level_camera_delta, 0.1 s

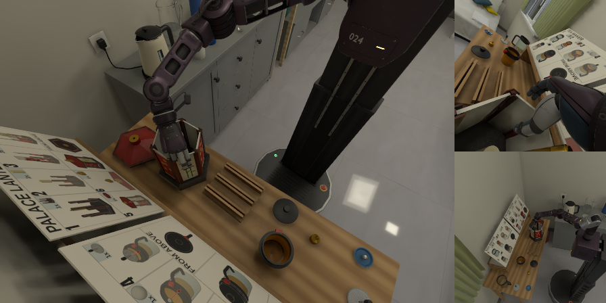R -128 556 334, 5 99 -12, 39 -13 -91, 56, tips 13 5 105, 20 73 106, 6 73 105, -8 34 55, -18 33 48. Base. Camera 732, 1 84 54, 100 -1 0

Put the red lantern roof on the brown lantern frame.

R500495500500500500499t500500500i501500500m500500500r500500500l500500501 B500500500
